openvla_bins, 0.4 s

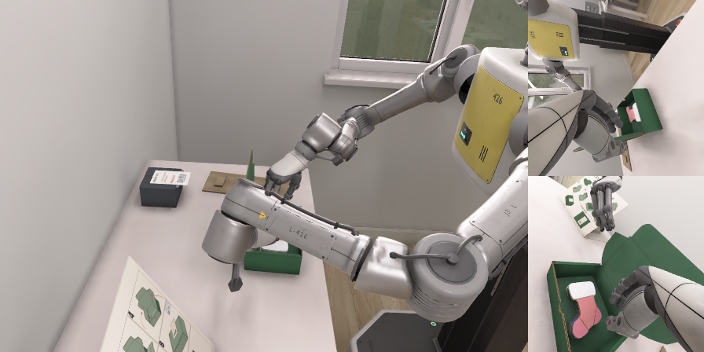R 43 74 1176, -18 83 53, -82 17 -54, 22, tips 15 32 134, 26 70 136, 7 70 135, -11 44 71. L -37 141 954, -37 20 91, -89 20 -41, 22, tips 15 -32 134, 25 -70 135, 6 -69 135, -11 -71 132. Base. Camera 1598, 6 -85 -53

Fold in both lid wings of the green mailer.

130 118 136 136 77 104 53 128 128 128 128 128 128 128 128 128 128 128 128 128 128 128 128 128 128 53 128 128 128 128 128 128 128 128 128 128 128 128 128 128 128
